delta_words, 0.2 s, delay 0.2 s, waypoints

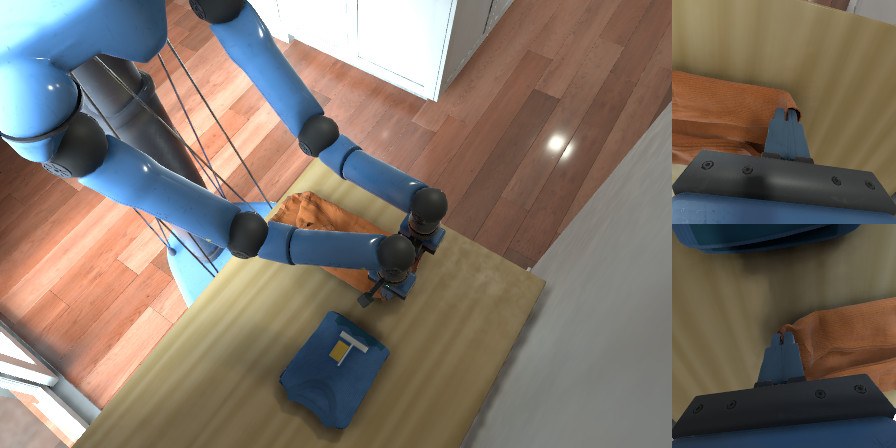R 74 1084 380, -1 100 0, -83 -1 55, 3. L 146 1083 487, -1 100 1, 84 1 -55, 3. Base. Camera 1135, -4 89 46, 100 5 0

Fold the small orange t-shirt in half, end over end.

R left 14 up 11 away 9 tipnear 1 tipright 2 close 1 L left 15 up 12 away 10 tipnear 1 tipright 2 close 2 B501500500
